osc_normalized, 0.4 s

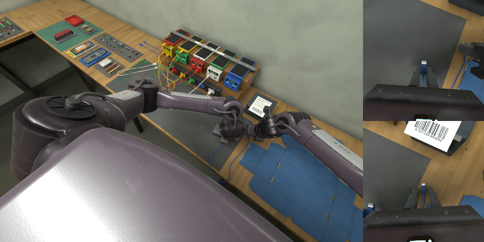R 586 -5 846, 29 17 -94, 50 -86 0, 25. L 485 89 860, 33 9 -94, 27 -96 1, 14. Base. Camera 110 44 1526, 40 33 -86, 63 -78 0

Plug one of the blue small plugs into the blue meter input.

[0.003, -0.001, -0.067, 0.000, 0.003, -0.010, 0.54, 0.000, 0.000, 0.000, 0.000, 0.000, 0.000, 1.00, 0.000, 0.000, 0.000]
